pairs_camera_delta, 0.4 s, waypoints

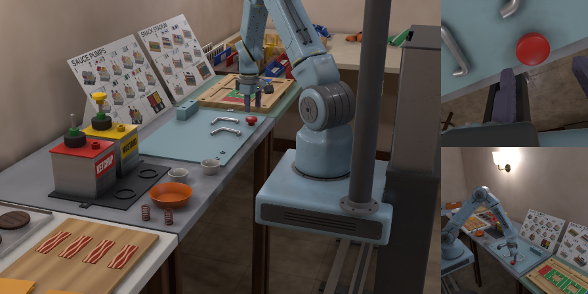R 93 -129 1957, 0 93 38, 58 -31 76, 55. Base. Camera 688, -1 -93 -38

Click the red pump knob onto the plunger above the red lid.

position x=-1 y=+40 z=+19 | base forward=+0 left=+0 turn_left=+0.0
